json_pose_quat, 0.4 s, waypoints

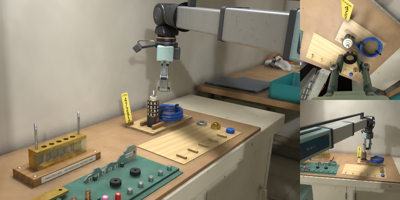R 806 -350 151, 0 0 -100, 54 -84 0, 37. Base. Camera 159 579 412, 58 -77 -27, -79 -61 4
{"arm": {"position": [0.806, -0.350, 0.151], "rotation": [0.001, 0.960, 0.280, 0.000], "gripper": 0.037}, "base": [0.000, 0.000, 0.000]}

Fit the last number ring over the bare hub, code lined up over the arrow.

{"arm": {"position": [0.829, -0.328, 0.160], "rotation": [0.001, 0.944, 0.329, 0.000], "gripper": 0.027}}
